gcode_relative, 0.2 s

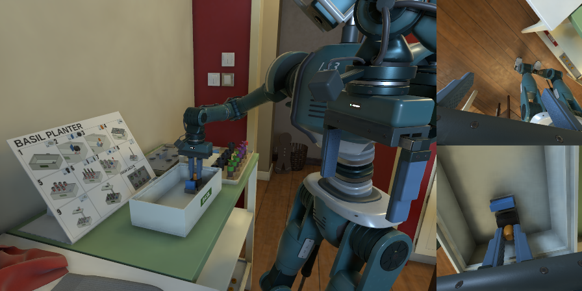R 367 -275 65, 2 0 -100, 83 -56 2, 16. L 252 330 293, 0 -1 -100, 0 -100 1, 110. Base. Camera 507 589 447, -24 -92 -30, -97 25 0

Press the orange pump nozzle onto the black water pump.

T1 G91 G1 X0.1 Y0.0 Z3.9 A0.0 B0.0 C0.0 S0.3
